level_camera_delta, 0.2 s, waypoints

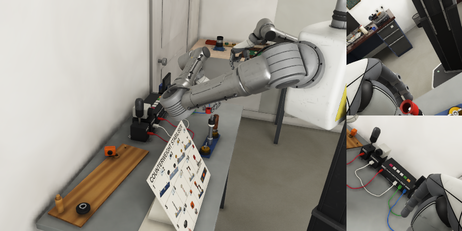R 349 565 1578, 1 100 0, -99 1 17, 16, tips 15 28 134, 16 73 135, 7 46 80, -11 43 71. L 183 670 1317, 0 100 -1, -98 0 22, 19, tips 15 -32 135, 26 -67 135, 7 -67 135, -11 -46 60. Base. Camera 1703, 1 48 88, 100 -3 0

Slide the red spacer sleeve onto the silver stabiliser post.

R500500500500500500499t500500500i501500500m500500500r500500500 L520506511501507500485t501486497i498508497m500504498r500500500 B500500500
